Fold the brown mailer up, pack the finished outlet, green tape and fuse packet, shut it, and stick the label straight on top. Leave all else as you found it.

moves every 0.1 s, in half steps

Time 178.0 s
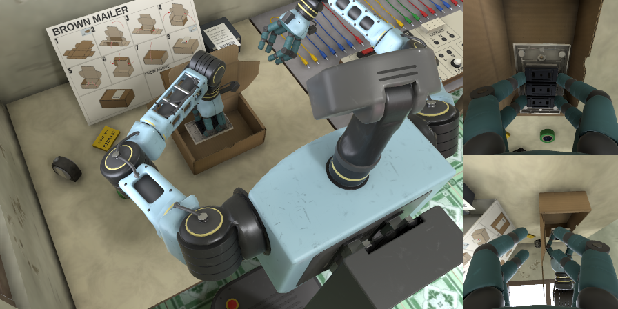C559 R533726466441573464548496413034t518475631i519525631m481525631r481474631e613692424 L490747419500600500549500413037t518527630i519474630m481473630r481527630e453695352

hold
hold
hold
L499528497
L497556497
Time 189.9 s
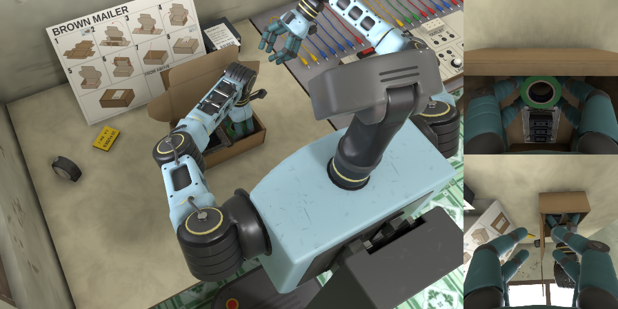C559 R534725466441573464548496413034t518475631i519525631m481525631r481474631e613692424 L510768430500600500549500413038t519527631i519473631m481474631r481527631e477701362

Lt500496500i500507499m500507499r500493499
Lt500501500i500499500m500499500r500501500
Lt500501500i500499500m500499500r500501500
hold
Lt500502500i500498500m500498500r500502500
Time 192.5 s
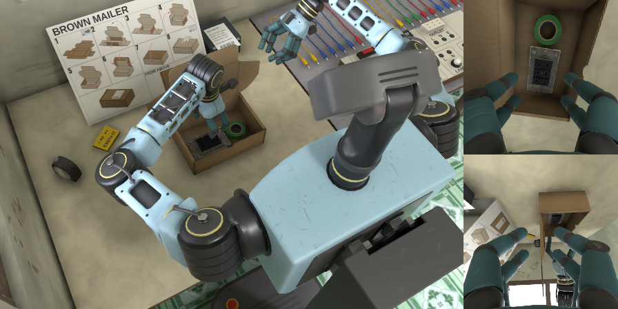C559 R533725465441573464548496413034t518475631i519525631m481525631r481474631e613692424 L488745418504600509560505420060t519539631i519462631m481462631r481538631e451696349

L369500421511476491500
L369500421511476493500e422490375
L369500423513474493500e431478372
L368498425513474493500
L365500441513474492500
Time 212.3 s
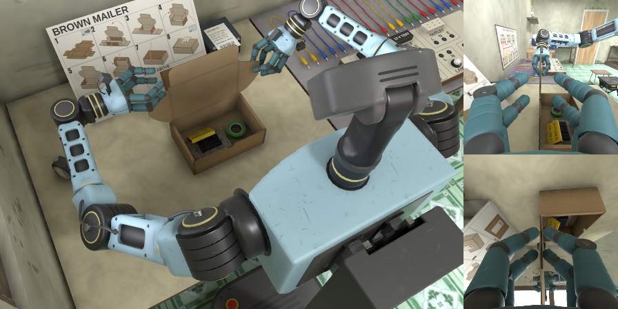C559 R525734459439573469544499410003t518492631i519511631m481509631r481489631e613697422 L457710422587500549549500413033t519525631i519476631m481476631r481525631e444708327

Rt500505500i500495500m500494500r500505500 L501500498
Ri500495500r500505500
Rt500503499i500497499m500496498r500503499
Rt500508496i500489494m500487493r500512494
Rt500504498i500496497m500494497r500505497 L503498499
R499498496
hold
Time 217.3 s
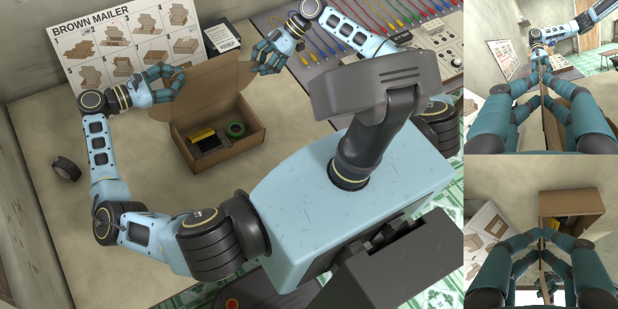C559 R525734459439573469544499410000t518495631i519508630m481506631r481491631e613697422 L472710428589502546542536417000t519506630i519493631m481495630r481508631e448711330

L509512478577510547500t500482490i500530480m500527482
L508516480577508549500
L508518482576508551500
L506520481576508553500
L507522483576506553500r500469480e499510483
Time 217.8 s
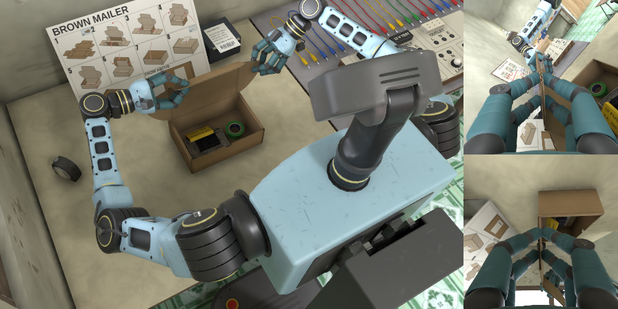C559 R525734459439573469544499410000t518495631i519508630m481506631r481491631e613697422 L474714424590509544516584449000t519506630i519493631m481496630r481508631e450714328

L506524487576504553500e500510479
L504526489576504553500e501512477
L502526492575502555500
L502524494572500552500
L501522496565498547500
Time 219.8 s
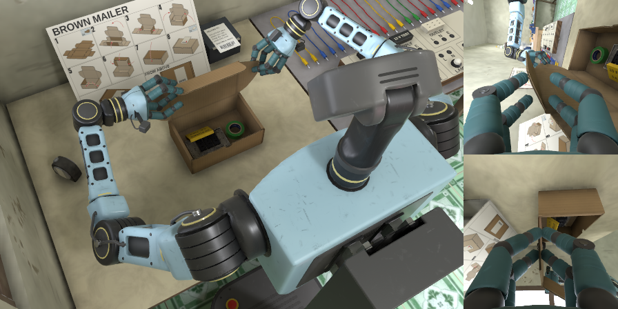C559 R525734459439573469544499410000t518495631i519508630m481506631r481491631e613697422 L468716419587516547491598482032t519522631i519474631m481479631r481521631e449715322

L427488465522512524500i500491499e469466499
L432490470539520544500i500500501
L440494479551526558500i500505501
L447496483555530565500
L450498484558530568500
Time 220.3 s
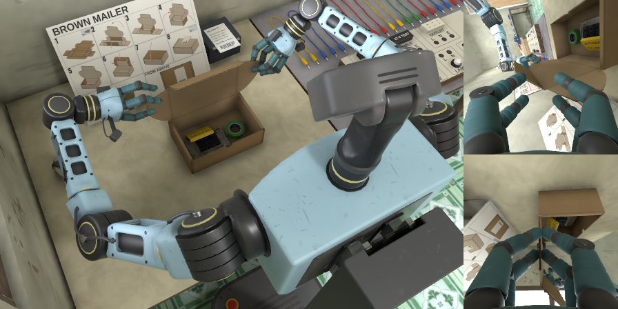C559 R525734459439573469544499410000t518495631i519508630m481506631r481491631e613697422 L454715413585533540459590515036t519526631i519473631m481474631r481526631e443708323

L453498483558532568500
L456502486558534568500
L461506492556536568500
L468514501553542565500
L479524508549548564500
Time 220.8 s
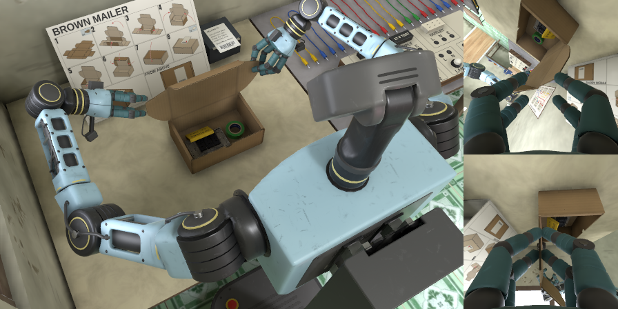C559 R525734459439573469544499410000t518495631i519508630m481506631r481491631e613697422 L445718412574556538434547559035t519526631i519474631m481474631r481526631e439703324

L483530514546552560500
L487532515542552559500
L489526513536544551500
L493520510529536541500
L496512505519522527500
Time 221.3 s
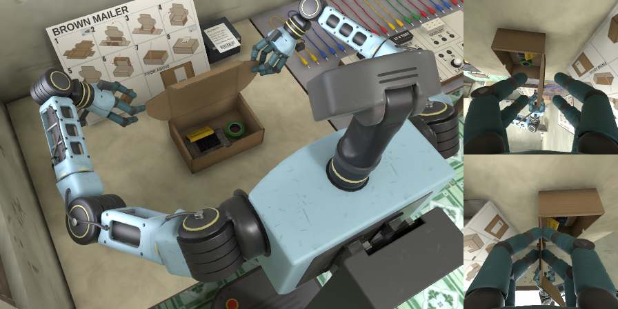C559 R525734459439573469544499410000t518495631i519508630m481506631r481491631e613697422 L442724415562572532449505586035t519526631i519474631m481474631r481526631e439700328

hold
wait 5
L503500499
hold
hold
L512514508502504501500t500498500i500503500m500503500r500497500
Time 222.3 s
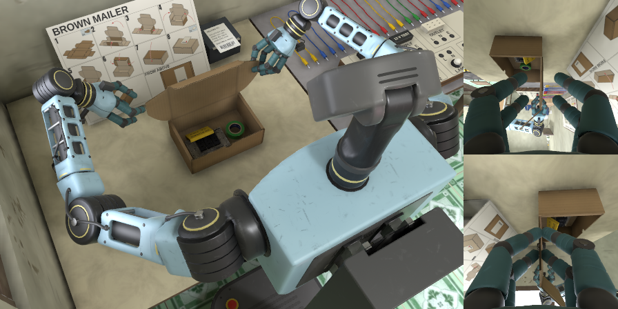C559 R525734459439573469544499410000t518495631i519508630m481506631r481491631e613697422 L442725415560573533452500587035t519526631i519474631m481474631r481526631e439700328

L520526517504506501500t500491498i500513497m500513497r500487497
L523534520t500497499i500504499m500505499r500495499
L522530515t500491497i500513496m500513496r500487496
L522524511t500501501i500499501m500499501r500501501
L518520508t500494499i500510498m500509498r500491498
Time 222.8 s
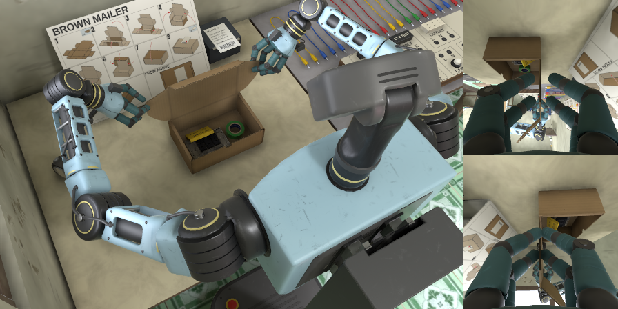C559 R525734459439573469544499410000t518495631i519508630m481506631r481491631e613697422 L446730418560573532454499589016t519517629i519485628m481485629r481515629e442702330

L517518507t500501502i500497503m500496503r500503503
L515518505t500497499i500504499m500504499r500495499
L513512504t500499501i500500502m500500502r500500502
Lt500498501i500502501m500502501r500498501
Lt500498502m500501502r500499502
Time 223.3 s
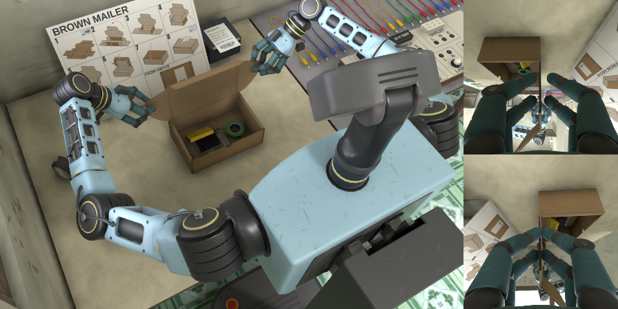C559 R525734459439573469544499410000t518495631i519508630m481506631r481491631e613697422 L448734420560573532454499589012t519515630i519487630m481487630r481513630e443704331

Lt500497501i500503501m500503501r500497501
Lt500495500i500504500m500504500r500496500
Lt500494500i500504500m500505500r500495500
Lt500494500i500505500m500505500r500495500
Lt500495500i500504500m500505500r500495500
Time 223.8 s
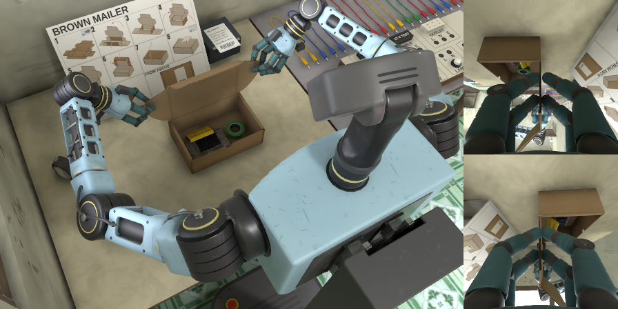C559 R525734459439573469544499410000t518495631i519508630m481506631r481491631e613697422 L449734420560573532454499589001t519509631i519492631m481491631r481508631e443704331

Lm500502499r500498499
R501500496500504500500 L501500496t500492496i500511494m500513493r500487493
R504500489498518499500 L508502488498486499500t500485491i500522487m500524486r500476486e492506472
R507500479496534499500 L513504477495468496500t500485490i500523485m500526484r500474484
R509500463494552498500 L523504465494448494500t500492496i500514493m500516492r500484492
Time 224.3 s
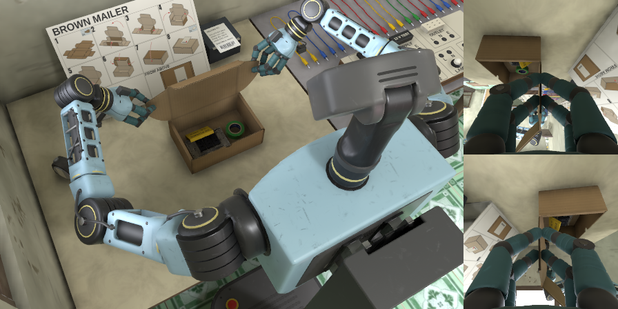C559 R525734458437573474536498407000t518495631i519508630m481506631r481491631e617697421 L449734419558573536448500585000t519505630i519495630m481493631r481506631e442705327

R509500450492562500500i500496499 L534504458492434491500t500499499i500503498m500507497r500493497
R505502443489570501500 L543504457495424490500t500501500i500500499m500504498r500496498
R499504437488576505500t500505497i500491496m500490495r500510496 L552506460496420486500r500495498
R491504434489578509500t500513493i500480489m500479488r500521489 L561506467500418485500
R485504433489578513500t500519488i500471481m500471480r500531480 L567506473503416482500e524526417
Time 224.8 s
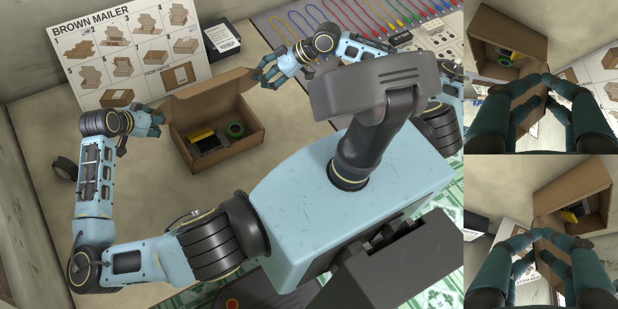C559 R526735449431572504486492401000t518496630i519507630m481505630r481490631e634696414 L457735411537572559412507547000t519507630i519493630m481493630r481510632e441711304

R479506433492578518500r500531481 L571506480510416482500t500496498i500507497m500509496r500488495e539540435
R472506437493576521500i500472482 L571506487514418481500t500488494i500518490m500519490r500476487e560558454
R465506443497572524500 L569506494518422483500t500482489i500527482m500527482r500465478e582574473
R464506453499568525500 L562506503518428483500t500482490i500526483m500526483e602582488
R465504464500562525500t500517490 L554506508519436485500
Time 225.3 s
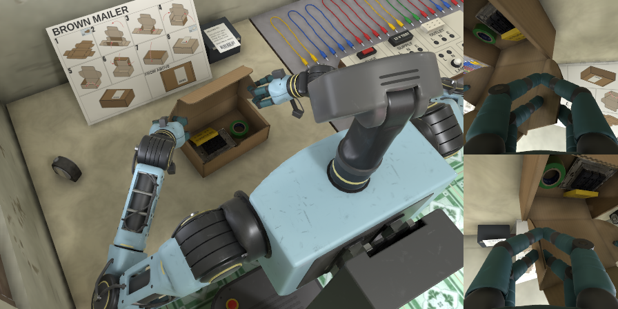C559 R521737437433564538439482423000t519498629i519507630m481504630r481491631e634706407 L469736409505563577402517492000t519505629i519495629m481497629r481511632e454722294

R472506470503552524500 L546508508521446488500
R484512472514534523500 L534516498526464498500
R496522472524516522500m500471480 L526524489532482506500
R505530472533504521500 L520532483535494515500
R506534473538500520500 L519538481536500518500
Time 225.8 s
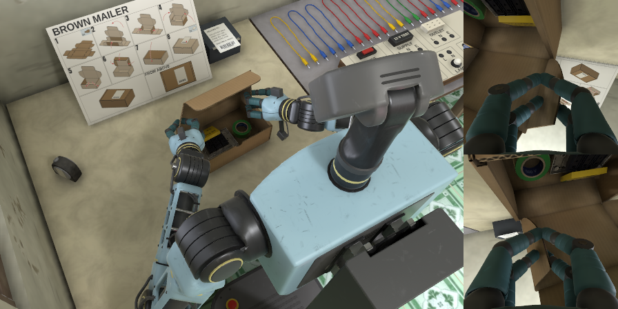C559 R519740433436548560425477438000t518497629i519507630m481505631r481491630e631719396 L475739409484547587407522471000t519505629i519495629m481497629r481511632e471730287

R505536476536498518500 L516540482536500520500
R505536478535496515500 L513540485532504518500
R509534484533488508500t500515492i500476485m500474483r500527485 L507540483523510520500
R512534487529482501500t500508496i500485492m500482490r500519492e527492481 L502542480514516521500
R511528493520484496500t500502499i500494497m500491496r500509497 L499534483507514517500
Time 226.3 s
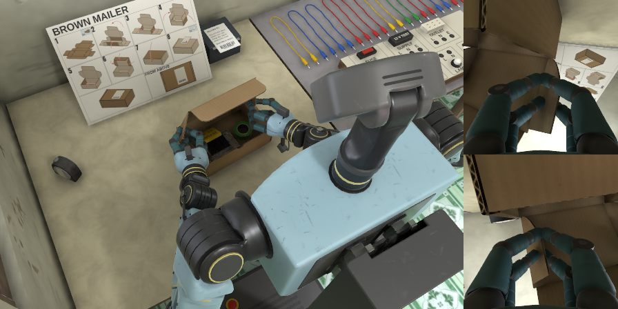C559 R522744430430524567429486431000t518497630i519507630m481506631r481491630e635722385 L476743405483524596403513479000t519505629i519495629m481500628r481513633e482730277

R505518497512490495500t500499500i500499499m500495498r500505499 Lm500521485
Rt500499500i500499499
Ri500499499
R498504499501498498500
hold
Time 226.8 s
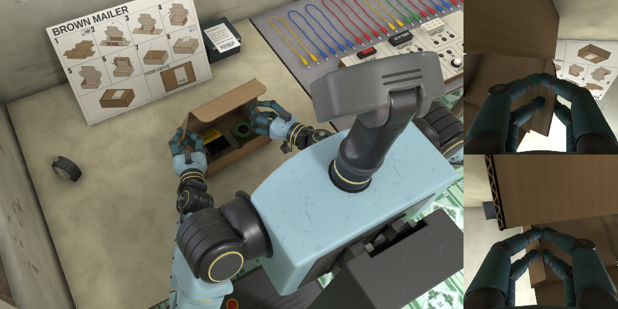C559 R522746429427522565432490427000t518494630i519508630m481507632r481489631e637720385 L476744405485520597402509483000t519505629i519495629m481500628r481513633e481729276

Rt500508496i500488494m500484491r500517492
Rt500515491i500477486m500474483r500528484
Rt500515491i500477486m500473482r500529483 L502514494
Rt500508496i500487493m500482490r500519491 L502508494
Rt500505497i500489494m500484491r500517492 L501504496
Rt500497499i500499498m500494495r500508496
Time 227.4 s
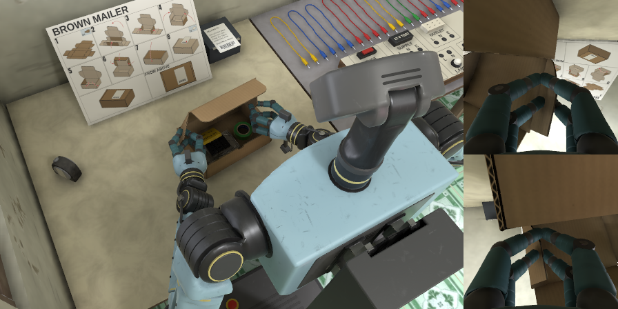C559 R522746430427522564433490427000t518496629i519507629m481506631r481491631e637720385 L476744405485521597402509483000t519505629i519495629m481500628r481513633e481729276

Rt500488502i500509502m500505499r500498500
Rt500486502i500513503m500509500r500495500
Rt500490502i500511502m500509500r500494500
Rt500496501i500505501r500495500
R499496502496500499500m500502500
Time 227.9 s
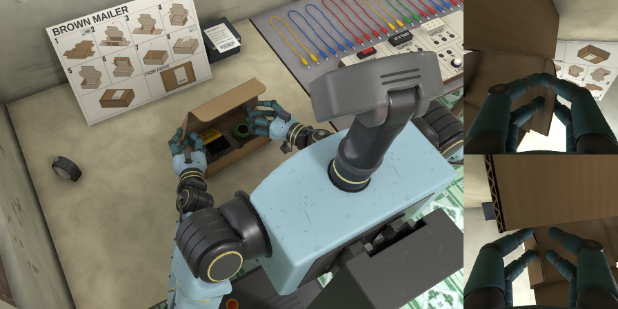C559 R522747429427522564433491427020t518482631i519518631m481515631r481484631e637720385 L476744405485522596402509483000t519504629i519495629m481500628r481512633e481729276

R503490503490500499500t500501500i500499500
R505486504486502498500t500502500
R505484504484502497500i500498500r500501500
R505482504482500498500r500502500
R506482502480500498500t500501500
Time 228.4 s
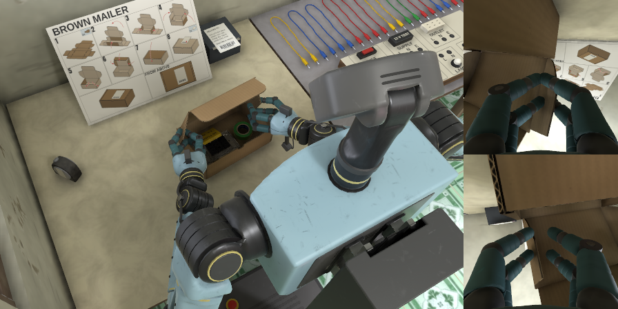C559 R523744430428529563432485428017t518484631i519516631m481515631r481482631e638718389 L476744405485522596402509483000t519504629i519495629m481500628r481512633e481729276

R506482502480500498500r500503500
R506484502482502497500r500504500
R504486501486500498500t500501500i500499500
R502490501490500497500t500503499i500496499m500496499r500505498
Rt500504498i500494498m500494498r500506497
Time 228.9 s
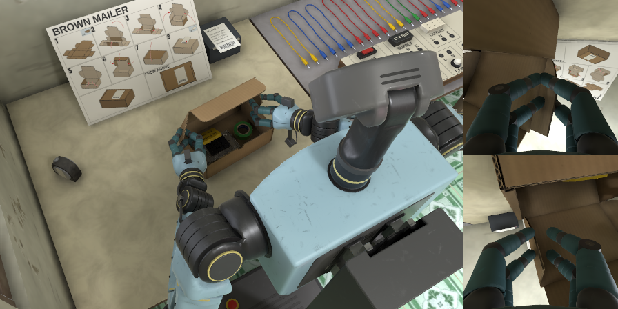C559 R524741431429538559431477431014t518485631i519515631m481515631r481485631e639714393 L476744405485522596402509483000t519504629i519495629m481500628r481512633e481729276

R501498498t500503499i500496499m500496499r500504498
Rt500504499i500495498m500495498r500506498
hold
Rt500504499i500495498m500494498r500507498
Rt500504499i500494498m500494498r500508497
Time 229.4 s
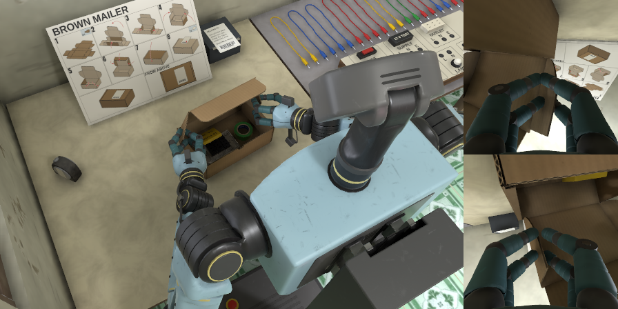C559 R524741431429539558431477431002t518490629i519508628m481508628r481489630e639713394 L476744405485522596402509483000t519504629i519495629m481500628r481512633e481729275

Rt500504499i500494498m500494498r500509497
Rt500504498i500494498m500493497r500510496
Rt500505498i500493497m500491496r500511495
Rt500506498i500493497m500490496r500512495
Ri500492496m500489495r500514494
Rt500507497i500491496m500488494r500515493
Ri500490495m500487493r500516492 L501506496
Rt500508496i500488494m500486493r500517492 L501504496
Rt500509496m500485492r500518491 L501500496i500526484
Rt500509495i500487493m500483491r500519490 Lt499490494i500518489m500514491r500472484
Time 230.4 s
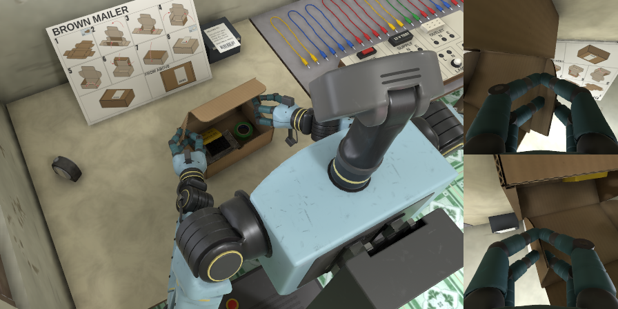C559 R524741431429539558431477431000t518493629i519504627m481507629r481491629e639713394 L476744405485522596402509483000t519504629i519495629m481500628r481512633e480729275

Rt500510495i500486492m500482490r500520489 L501500496t499501500i500503498m500498500r500489494
Rt500511495i500484492m500481490r500521489 Lt499509502i500492502m500487503r500501498
Rt500511495i500483491m500480489r500522488 Lt500510502i500491502m500485503r500502498
Rt500512494i500482490m500479488r500523487 Lt500511502m500486503r500502498
Rt500513493i500482489m500478487r500524486 Lt500508502m500494502r500499498
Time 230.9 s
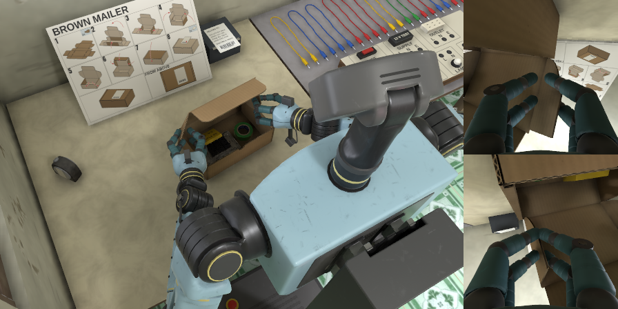C559 R524741431429539558431477431000t518493629i519504628m481506629r481492629e639714394 L476744405485522596402509483010t519514631i519487631m481486631r481518632e480729275

Rt500514492i500481488m500477486r500525485
R499498497i500480487m500477485r500525484 Lm500501500r500495498
R497494501496500499500 L499496497496504501500i500499500r500494498
R497490503493500496500 L497492495490506499500r500493498
R494486506488500492500r500525485 L495490496487508500500t500501500r500492498
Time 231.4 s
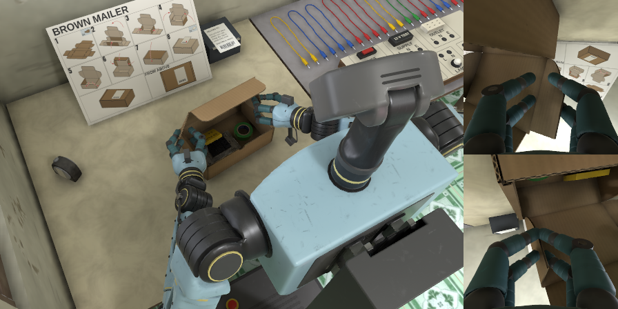C559 R524741431429541558431476432000t519493628i519504627m481506629r481492629e639713395 L476743405487524596402509484016t519517632i519485631m481485631r481519632e476728276

R493484508484500491500 L495490496485508500500
R493484508484500491500 L495488496485508502500t499500500r500491497
R494484506484500491500 L497488495483508501500r500491497
R494486505488498492500 L495488494485508502500r500490497
R494488505490498493500 L497488497485510500500r500490497
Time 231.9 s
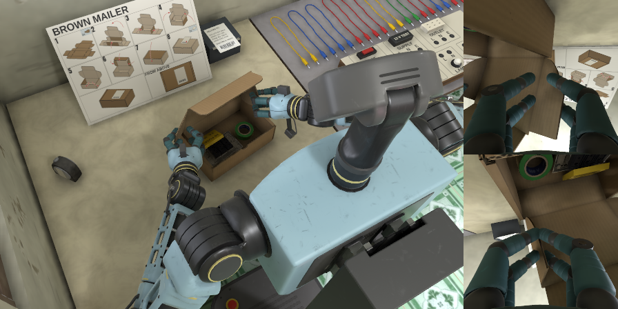C559 R522738433433552553429474435000t519493628i519504627m481506629r481492629e636711401 L475741404491535593401508488014t518515631i519485631m481485631r481518631e463723278

R497492503 L495488496485510500500r500490497
R499496502497500497500 L495488496485510500500t500502501r500490497
R501498498 L497488497485508502500r500490497
L497488497485508502500r500490497
L497488497485508502500
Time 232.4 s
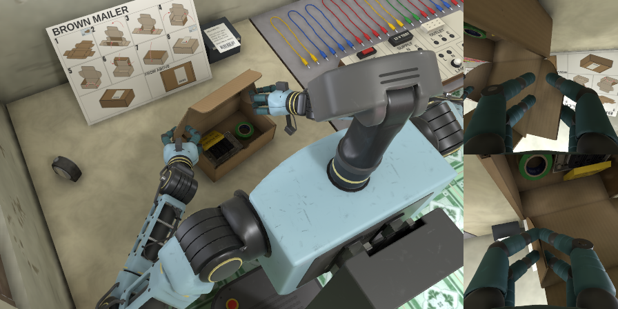C559 R522737434434555551428474435000t519493628i519504627m481506629r481492629e635710402 L474740403497545589400507493013t519514631i519485631m481485631r481515631e452717281

L495488496485510502500
L495488496485510500500
L495488496485510500500r500493498
L495488496484508499500r500494498
L497488497485508502500t500503500
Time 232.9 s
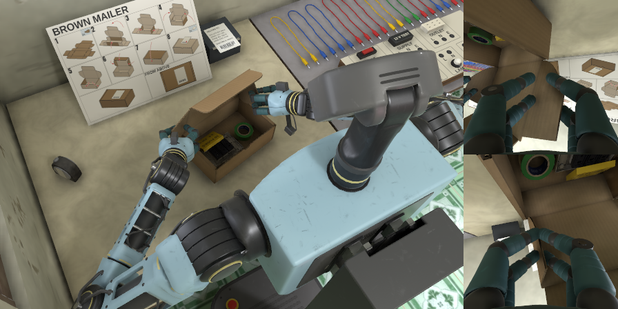C559 R522737434434555551428474435000t519493628i519504627m481506628r481492629e635710402 L473738403503555584400507499013t519515631i519485631m481485631r481512630e445710285

L499492497489506501500r500496499
L501494498r500497499
hold
Lt500497501i500505500m500505500r500498500
Lt500496500r500501500
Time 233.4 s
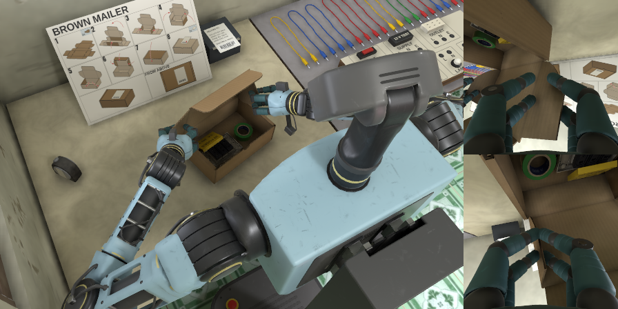C559 R522737434434555551428474435000t519493628i519504627m481506628r481492629e635710402 L472737403505559581400507501013t519515631i519486631m481486631r481512631e442708287

Lt500495500i500505500m500505500
Lt500494500i500505500m500505500r500501500
Lt500495500i500505500m500505500
Lt500495500i500505500m500505500
Lt500497499i500505498m500505498r500494498
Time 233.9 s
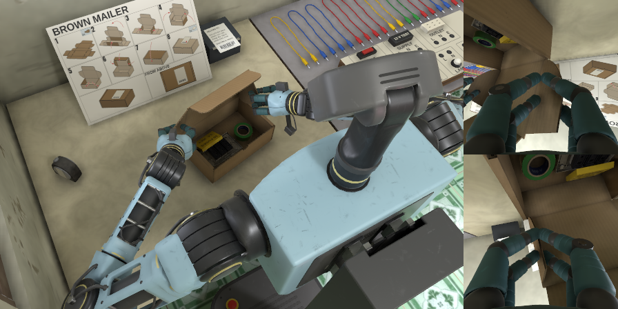C559 R522737434434555551428474435000t519493629i519503627m481506628r481492629e635710402 L472737403505559581400507501000t519507631i519493631m481493632r481514631e442708287

Lt500490495i500515492m500515492r500483493
Lt500487492i500521487m500521487r500477489
hold
R501498498499500502500
hold
Li500519489
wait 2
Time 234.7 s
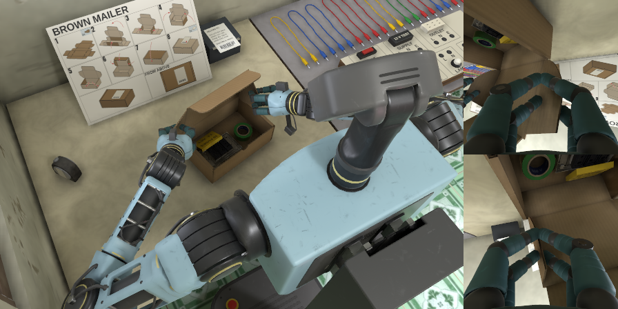C559 R522737434434555551428474435000t519493629i519503627m481506628r481492629e635710402 L472737403505559581400507501000t519505629i519495630m481495630r481512631e442708287

Le509510499
Le527530494
Rm500476485 Le545550489
Le562562490
Lt500488494i500520488m500520488r500478489e559556491
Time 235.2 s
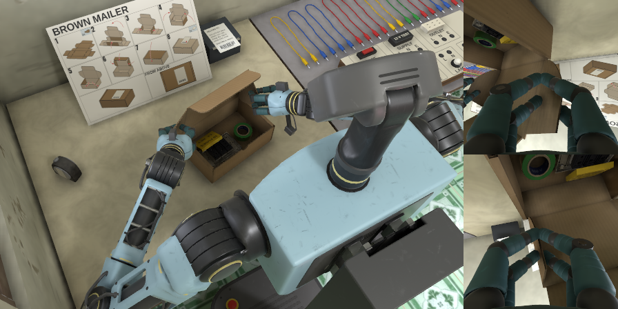C559 R522737434434555551428474435000t518493629i519503627m481506629r481492629e635710402 L472737403505559581400507501000t519505629i519495630m481496630r481512631e448715285

hold
Lt500486492i500523485m500522485r500475486
Lt500489494i500518489m500518489r500480489
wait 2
Lr500480490
Lt500495497i500511494m500510494r500486494
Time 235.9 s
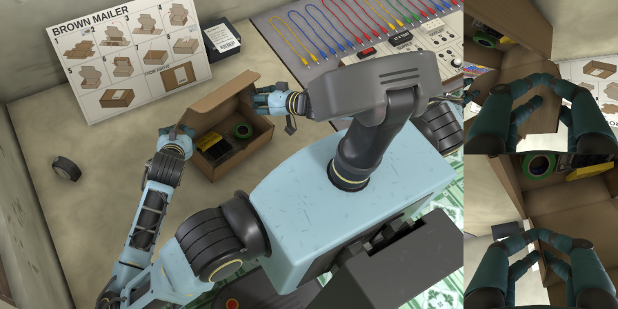C559 R522737434434555551428474435000t518493629i519503627m481506629r481492629e635710402 L472737403505559581400507501000t519505629i519495630m481496630r481512630e453719285

Lt500504500i500499499m500498499r500496498
Rr500524485 Lt500509501i500491501m500490501r500503500
Lt499510502i500491501m500489501
Lt499509502r500502500
L497498495498500499500t499511502i500492501m500491501r500505500
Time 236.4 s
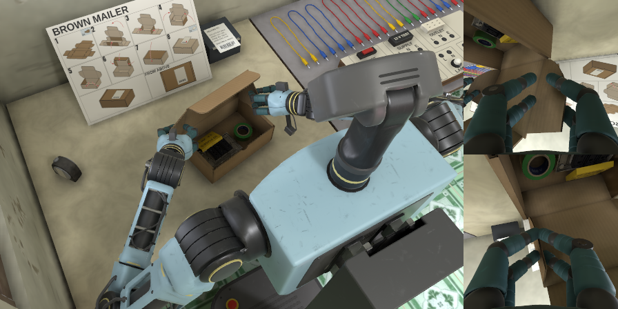C559 R522737434434555551429474435000t518493629i519503627m481506629r481493629e635710402 L472737403505559581400507501013t518515631i519486631m481485631r481517631e453719285

R500498500498500499500 L486494483495500496500t500510501m500495500r500505500
R499496502496500499500m500476484 L477490474491504495500t500508500i500495500r500504500
R497494503494500498500 L474490477489510495500t500505500m500499500
R497492503495500496500t500515492 L476492484490518499500t500501500
R497492503493500496500 L480494496493524502500t500495499i500506498m500506499r500493498
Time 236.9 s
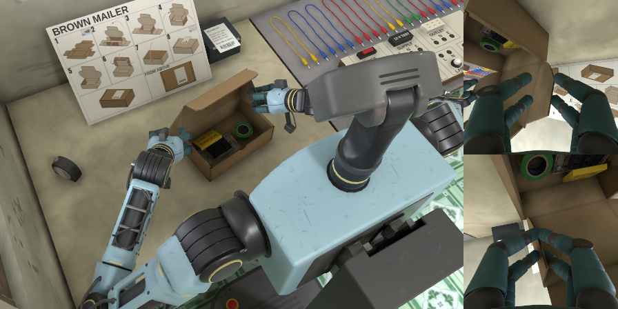C559 R521737434435558549428474436000t518493629i519503627m481506629r481493629e634710404 L468735399511563576401509507028t518525631i519480631m481481631r481522631e448713283

R497492503493500496500 L483494501496526505500t500487496i500517494m500516494r500482494e468466509
R497492503493500496500 L486494504496528505500t500496499i500505499m500505499r500494499e475474513
R497490503493500496500 L488496505496528505500t500497500i500504499m500504499r500495499e479480514
R497490503491500495500 L488496505498528506500t500502501i500496501m500496501r500503501e480480517
R497490503491500495500r500524486 L488496505498528506500t500504501i500491502m500491502r500508502
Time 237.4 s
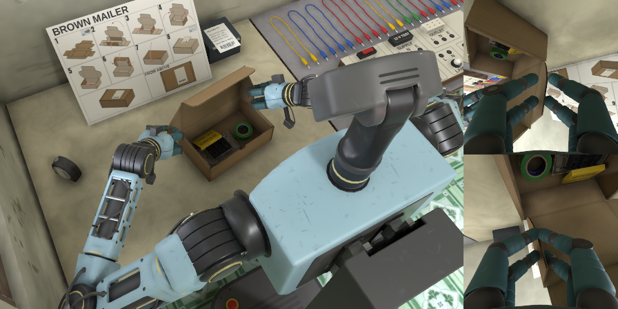C559 R521735435438563546427473437000t518493629i519503627m481506629r481493629e631709406 L465735400524566571404506526013t518517630i519488629m481488629r481512629e442707285

R497490503493500496500 L488496505498526506500t500506501i500488502m500488502r500511502
R497492503493500496500 L488496505496526505500i500490502m500490502
R497492503493500496500 L489496503496528505500
R497494503493500496500m500475484 L488496505496528505500
R497492503495500496500 L490496505496528505500
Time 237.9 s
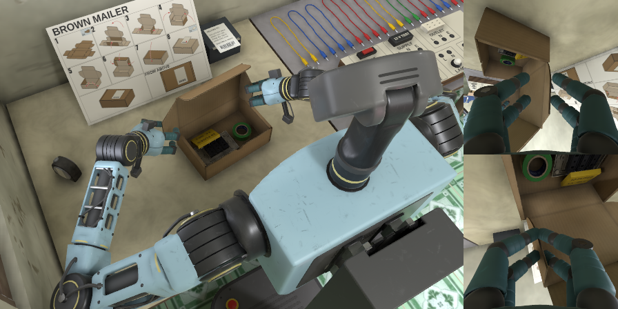C559 R520734436440568543426473438000t518493629i519503627m481506629r481493629e628709409 L463734401535569564411504545029t518523631i519477631m481477631r481522631e439704289

R499492502495500496500 L490496505496528507500r500501500
R499494502 L490496505498528508500
R499494502497500497500 L490496505498526506500
L490496505496526505500
Rr500523486 L490496505496524505500
